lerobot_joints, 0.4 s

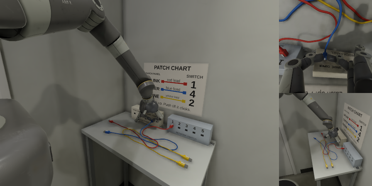R joints -35 65 -29 85 -102 -24 47, 767 187 58, 42 9 -90, -19 98 1, 7, tips 0 -17 158, 30 101 174, 0 13 160, -30 94 176. Torso joints 912. Camera 126 -241 421, 75 62 -23, 64 -77 1
{"j1.pos": -35.2, "j2.pos": 64.8, "j3.pos": -29.5, "j4.pos": 84.8, "j5.pos": -101.7, "j6.pos": -24.5, "j7.pos": 47.0, "grip.pos": 5, "thumb_x.pos": 0.0, "thumb_y.pos": -17.5, "thumb_z.pos": 158.5, "index_x.pos": 30.3, "index_y.pos": 101.5, "index_z.pos": 174.3, "middle_x.pos": 0.0, "middle_y.pos": 13.1, "middle_z.pos": 160.1, "ring_x.pos": -30.3, "ring_y.pos": 94.4, "ring_z.pos": 176.0, "t1.pos": 912.3}

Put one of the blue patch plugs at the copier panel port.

{"j1.pos": -34.5, "j2.pos": 65.4, "j3.pos": -29.5, "j4.pos": 83.3, "j5.pos": -101.9, "j6.pos": -25.8, "j7.pos": 48.1, "grip.pos": 0, "thumb_x.pos": 0.0, "thumb_y.pos": -4.5, "thumb_z.pos": 150.5, "index_x.pos": 30.3, "index_y.pos": 107.5, "index_z.pos": 169.9, "middle_x.pos": 0.0, "middle_y.pos": -7.9, "middle_z.pos": 147.1, "ring_x.pos": -30.3, "ring_y.pos": 94.5, "ring_z.pos": 175.9, "t1.pos": 912.3}
